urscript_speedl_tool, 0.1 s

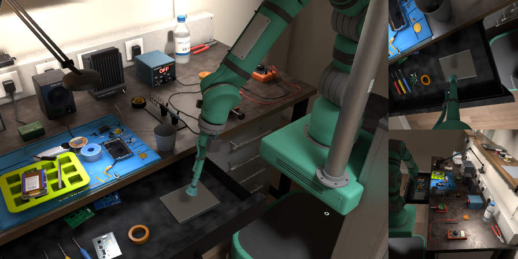R -4 734 729, -22 97 -11, 87 24 43, 40. Camera 805, 0 58 81, 100 0 0

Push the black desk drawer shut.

speedl(in_tool([-0.202, -0.045, -0.085, 0.34, -0.12, -0.34]), a=5)
rq_move(0)
